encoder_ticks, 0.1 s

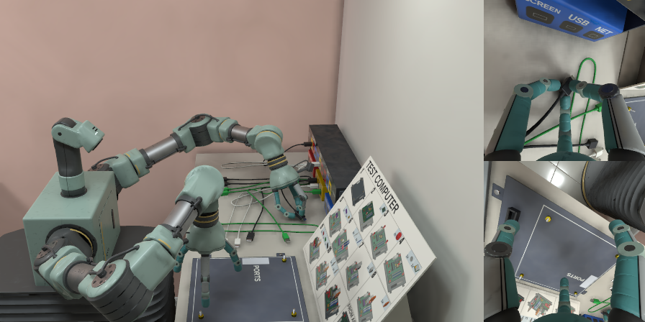R joints 123 53 -89 111 -113 138 100, 388 -271 83, 0 0 -100, 0 100 0, 142, tips 0 -82 147, 71 41 147, -71 41 147. L joints 111 32 -100 79 -95 76 -24, 646 122 23, 36 -35 -86, 56 -66 50, 17, tips 0 17 144, 15 -7 144, -15 -7 144. Torso joints 83. Base. Camera 446 -1233 805, 2 91 -41, 100 -2 0
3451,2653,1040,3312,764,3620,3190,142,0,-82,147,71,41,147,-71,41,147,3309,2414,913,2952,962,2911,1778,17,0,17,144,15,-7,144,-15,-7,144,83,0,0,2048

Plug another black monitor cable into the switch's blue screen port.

3451,2653,1040,3312,763,3620,3191,142,0,-82,147,71,41,147,-71,41,147,3308,2414,913,2952,963,2911,1776,2,0,11,141,1,-3,137,-1,-3,137,83,0,0,2048
